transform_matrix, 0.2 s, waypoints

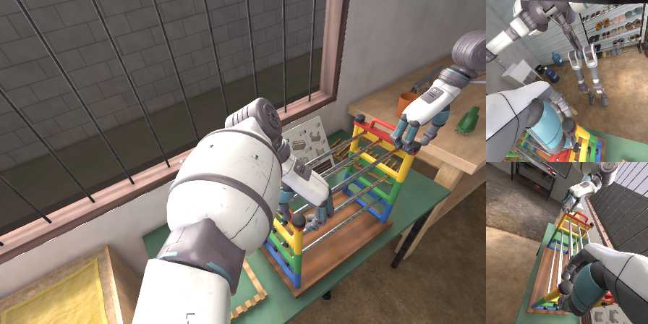R 624 -209 415, -2 -8 -100, 32 94 -8, 34, tips 21 29 153, 34 82 155, 9 84 154. L 624 211 415, 7 6 -100, 77 63 9, 34, tips 21 -29 153, 33 -84 155, 9 -83 154. Base. Camera 364 445 918, 68 -31 -67, -51 -85 -13
right matrix: -0.947 0.321 -0.024 0.624 0.322 0.943 -0.079 -0.209 -0.002 -0.082 -0.997 0.415; gripper: 0.034; thumb: 0.021 0.029 0.153; index: 0.034 0.082 0.155; middle: 0.009 0.084 0.154
left matrix: -0.634 0.770 0.069 0.624 0.773 0.631 0.063 0.211 0.005 0.094 -0.996 0.415; gripper: 0.034; thumb: 0.021 -0.029 0.153; index: 0.033 -0.084 0.155; middle: 0.009 -0.083 0.154
base: 0.000 0.000 0.000

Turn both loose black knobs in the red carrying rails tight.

right matrix: -0.996 -0.091 0.004 0.624 -0.091 0.992 -0.088 -0.208 0.004 -0.088 -0.996 0.415; gripper: 0.035; thumb: 0.021 0.030 0.153; index: 0.034 0.085 0.155
left matrix: -0.890 0.454 0.045 0.624 0.457 0.886 0.080 0.212 -0.004 0.091 -0.996 0.415; gripper: 0.035; thumb: 0.021 -0.030 0.153; middle: 0.009 -0.085 0.154
